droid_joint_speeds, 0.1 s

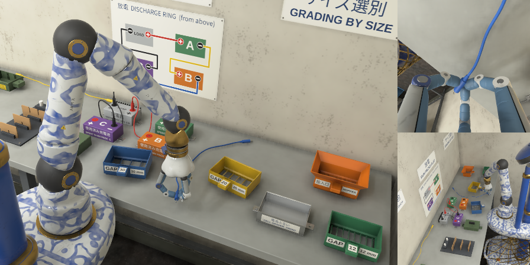R joints 21 7 -26 134 -8 39 28, 245 -263 890, -8 -10 -99, 35 -94 7, 6, tips 0 -15 132, 6 7 130, -7 7 130. Torso joints 473. Base. Camera -572 -617 1690, 79 30 -54, 39 -92 6

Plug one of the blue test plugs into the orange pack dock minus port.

[0.06, -0.23, 0.02, -0.13, 0.04, 0.35, -0.20, 1.00, 0.000, 0.000, 0.000, 0.010, -0.001, 0.010, -0.010, -0.001, 0.011, 0.001, 0.000, 0.000, 0.00]
